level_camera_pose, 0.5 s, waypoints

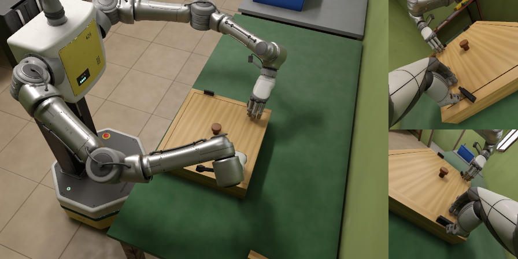R 133 971 599, 3 100 5, 37 -6 93, 33, tips 14 24 135, 25 73 135, 6 74 135, -11 75 131. L 249 969 893, -3 100 -6, 37 7 93, 30, tips 15 -28 135, 25 -73 136, 7 -74 135, -11 -74 132. Base. Camera 1064, 1 77 63, 100 -1 0
R533743400503600505537494593033t500500500i500500500m500500500r500500500 L562742473497600494537507593030t500500500i500500500m500500500r500500500 B500500500

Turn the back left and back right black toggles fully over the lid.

R534743403503600506536493593015t506531491i500500499m500501500r500501500 L562742474497600493537507593030
